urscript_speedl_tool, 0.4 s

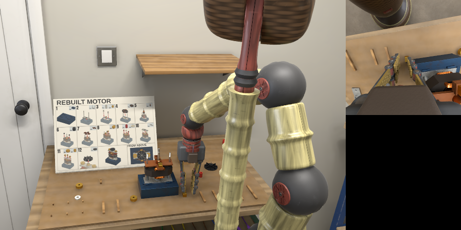R 90 713 1013, 0 100 0, -99 0 -11, 23. Base. Camera 766, 2 39 92, 100 -5 0

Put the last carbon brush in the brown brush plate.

speedl(in_tool([0.000, -0.001, 0.006, 0.01, 0.01, -0.08]), a=5)
rq_move(211)
set_base([0.000, 0.000, 0.000])
